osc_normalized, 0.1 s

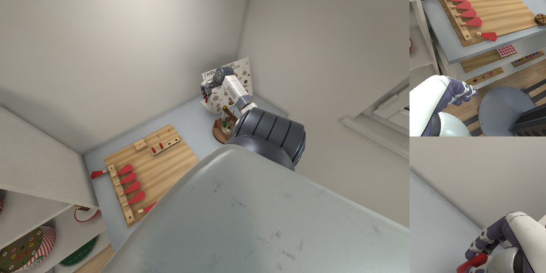R 457 -670 952, 4 -1 -100, 97 -25 4, 6, tips 14 35 124, 24 55 126, 6 58 125, -10 42 59, -22 41 54. L 152 333 1006, -57 -37 -74, -79 49 37, 96, tips 15 12 123, 21 -106 124, 4 -106 125, -13 -107 122, -28 -104 102. Base. Head -58 55. Camera 88 -61 1521, 30 -49 -82, -85 -53 0

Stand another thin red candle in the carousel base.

[-0.162, -0.079, -0.023, -0.003, -0.006, 0.020, 1.00, 0.000, 0.000, 0.000, 0.000, 0.000, 0.000, 0.000, 0.000, 0.000, 0.000, 0.000, 0.000, 0.004, -0.006, 0.000, 0.000, 0.000, 0.000, 0.000, 0.000, 0.000, -1.00, 0.000, 0.000, 0.000, 0.000, 0.000, 0.000, 0.000, 0.000, 0.000, 0.000, 0.000, 0.000, 0.000, 0.000, 0.000, 0.000, 0.000, 0.000, 0.000, 0.000]
